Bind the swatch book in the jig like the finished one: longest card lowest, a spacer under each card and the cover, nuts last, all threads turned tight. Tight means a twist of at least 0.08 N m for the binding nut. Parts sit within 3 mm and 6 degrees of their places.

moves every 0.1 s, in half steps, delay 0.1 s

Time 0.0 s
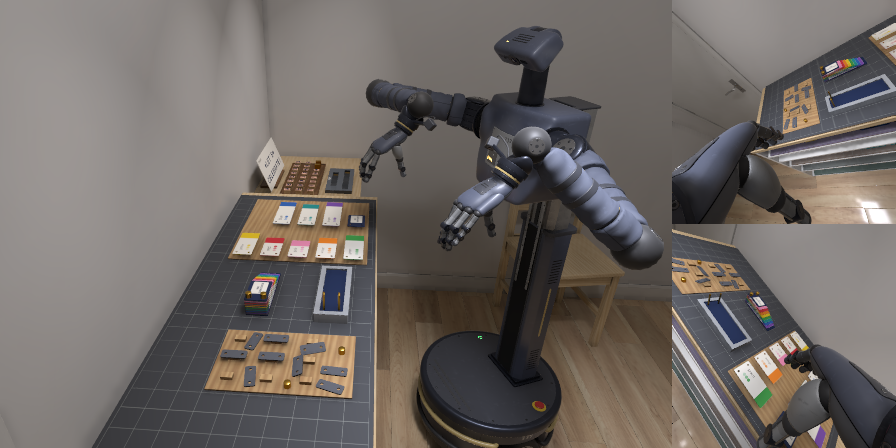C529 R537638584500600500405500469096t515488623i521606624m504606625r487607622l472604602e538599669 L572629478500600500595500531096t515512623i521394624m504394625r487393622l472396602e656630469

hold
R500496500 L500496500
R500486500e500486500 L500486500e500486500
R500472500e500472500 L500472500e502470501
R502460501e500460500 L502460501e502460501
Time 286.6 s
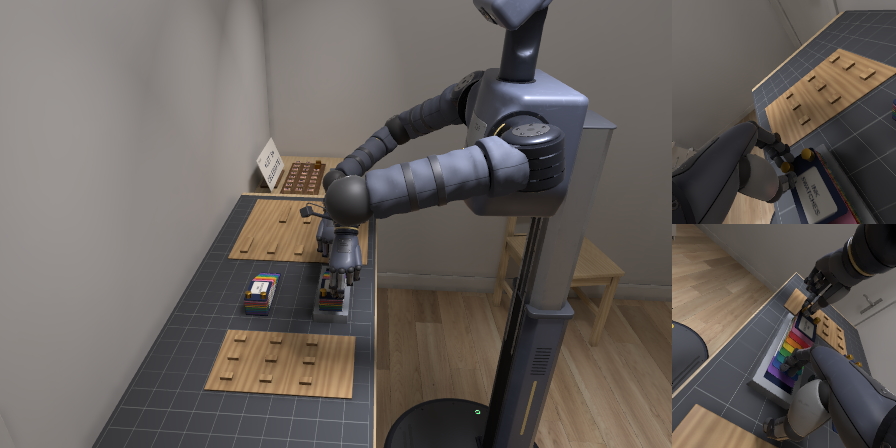C529 R503688547499600498492498400068t515505624i524588625m506588625r490541566l478539559e551618630 L504679499500600500507500600013t516467624i524440625m506439626r490458556l478458551e508598455

L498500499500500500500i500496500m501495499r500503503l501503503
Li500497500r500501506l501502505
Lt500501500m500499500r500500504
L500502500r500501503l500500502
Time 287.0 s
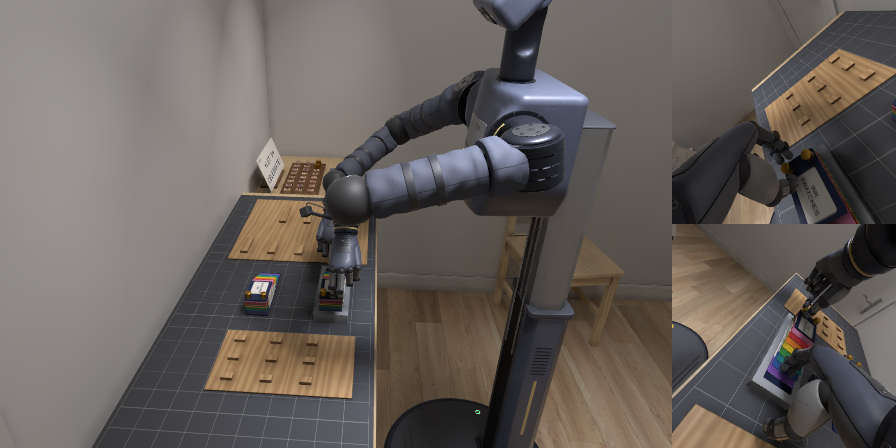C529 R503688547499600498492498400068t515505624i524588625m506588626r490541566l478539559e551618630 L503679499500600500507500600022t515471624i524435625m506434625r490460561l479461555e508597455

Lr500500502l500500502
Lr500500502
Lr500500502l500500502
Rm500502501 Lr500500502l500500502
Lr500500502
Ll501500502
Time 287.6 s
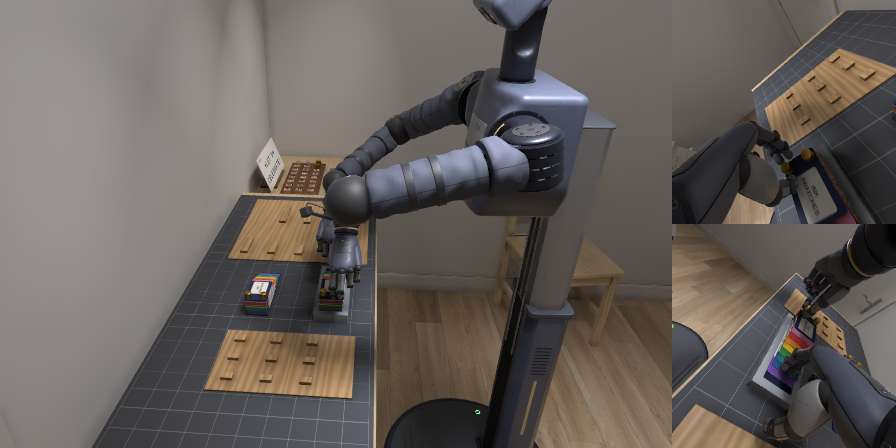C529 R503688547499600498493498400068t515505624i524588625m506588625r490541566l478539559e551618630 L504679499500600500507500600022t515471624i524435625m506434625r490460565l478461558e508598455

L500498500
L501498498
hold
L498500499
hold
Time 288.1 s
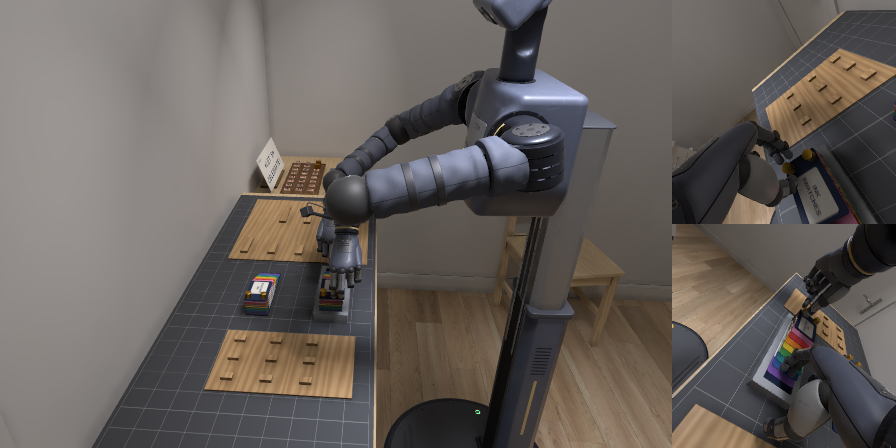C529 R503688547499600498492498400068t515505624i524588625m506588625r490541566l478539559e551618630 L504679499500600500507500600022t515471624i524435625m506434625r490460566l479461560e508597454

hold
Lt500496500i500504500m501505500
hold
Li500504500m500505500
Lt499497500i500504500m500505500
Li500504500m500505500
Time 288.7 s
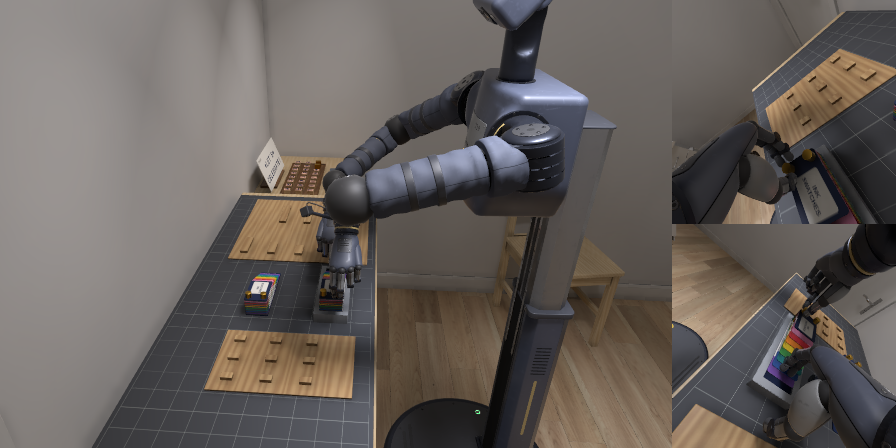C529 R503688547499600498492498400068t515505624i524588625m506588625r490541566l478539559e551618630 L504679499500600500507500600014t516468624i524438625m507439625r490460566l479461560e508597454

Lt500497500i500504500m500500499
Lt501496499i499502499m499504498l500500499
Lt502484494i498506497m499509495r500499498l500500498
Rm500502500 Lt502479492i498509496m499512495r500500497l500500497
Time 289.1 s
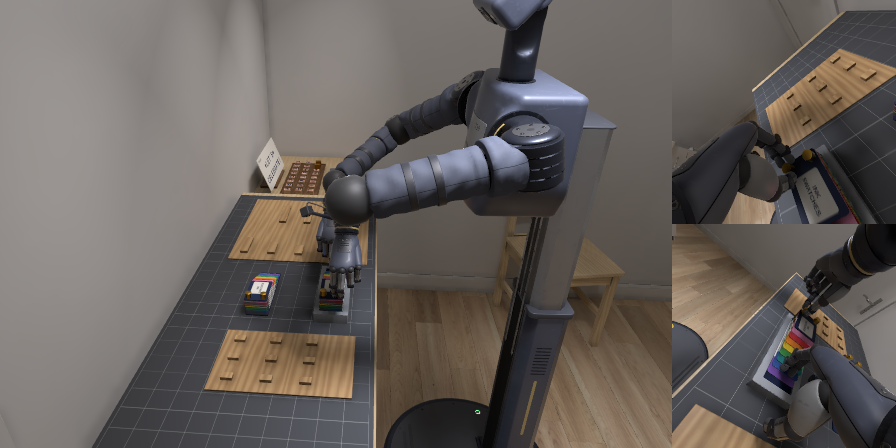C529 R503688547499600498492498400068t515505624i524588625m506588625r490541566l478539559e551618630 L504679499500600500507500600010t515466624i524442625m506441625r490460566l479461559e508597454

Lr500500497
L498500499500512500500r500500497l501500497
L498500499500536500500r500500497
Ri500500501m500501502 L500500500500558500500r500500497l501499498
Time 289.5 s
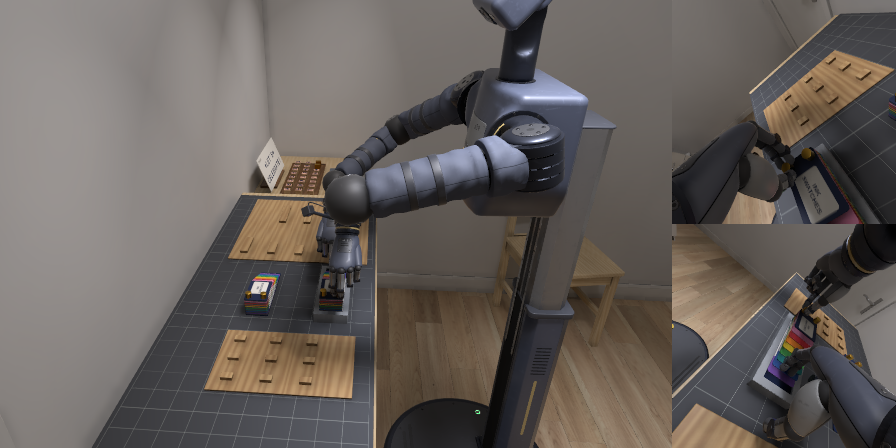C529 R503688547499600498492498400068t515505624i524588625m506589624r490541566l478539559e551618630 L504679499500600500514500599007t516464623i524443624m505442625r490460562l479461556e508597454

L499500502500574500500t500482493r500500497l500500498
L497500501500584500500
L497500501500586500500t497481492i498510496m500510495r500499497l500500498e499482466
L497500503500586500500t496478490i498512495m500511495l500499498e506504445
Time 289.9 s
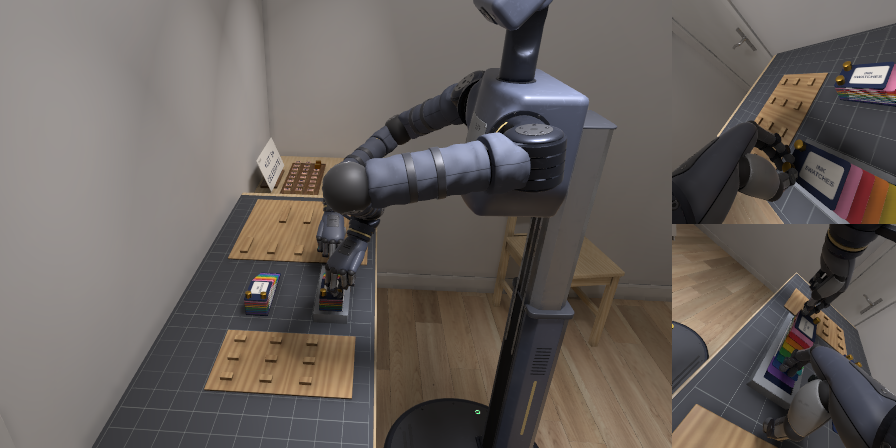C529 R503688547499600498492498400068t515505624i524587626m506588625r490541566l478539559e551618630 L504679499500600500566500575005t520463623i524442625m505444624r490460559l479461554e507591453

L497500503502586501500t495476489i497514495
L497498503502586501500t494475488i497515494m501511494r499499499l500499499
Ri499501499 L496498505502586501500t492476489l500499499
Ri499502499 L496498507502580501500t489478490i497516493m501509495r499499499e510468446
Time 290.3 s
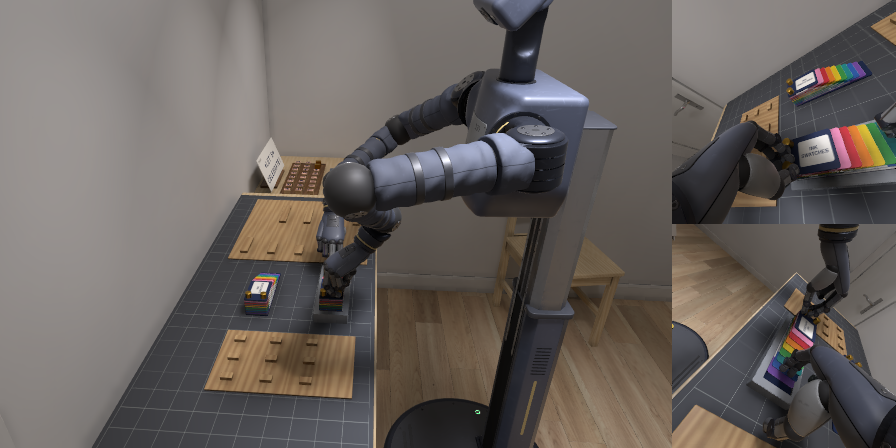C529 R503688547499600498492498400067t515505624i524587626m506587625r490541566l478539559e551618630 L505679499500600499598500520000t525459622i524442625m505447623r490459557l479459552e508587443

Rm501503501 L497498508502568501500t485480490m501507496r500498499e519498430
Ri501500500 L497498508502548501500t492480491i496515495m500508496e520512441
L497498508503522499500t491484493i496513496m500507497e511506466
Rm500504501 L497498508t491485494i496512496m500504498
